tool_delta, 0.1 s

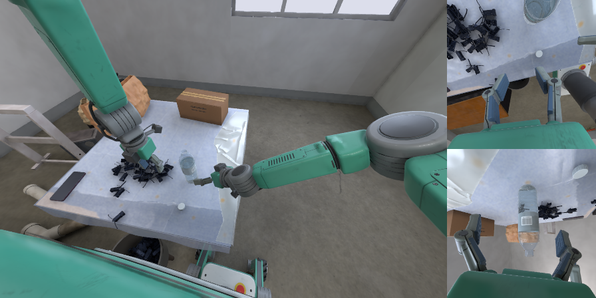R -61 539 331, -57 65 50, -76 -18 -63, 116. L -252 439 300, 0 100 2, 97 0 -25, 50. Base. Head 14 49. Camera 691, 0 75 66, 100 0 0

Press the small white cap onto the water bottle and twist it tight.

R500499522493491489500 L489518547498502485500 B500500500
